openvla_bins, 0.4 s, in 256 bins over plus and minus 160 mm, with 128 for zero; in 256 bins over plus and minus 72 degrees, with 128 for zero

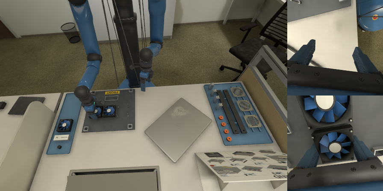R -319 109 936, 5 56 82, 4 82 -57, 79. L 16 -74 940, 1 69 73, 36 -68 64, 94. Base. Camera 1598, -6 -56 -83

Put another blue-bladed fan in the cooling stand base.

128 128 128 128 128 128 255 128 128 128 128 128 128 255 128 128 128
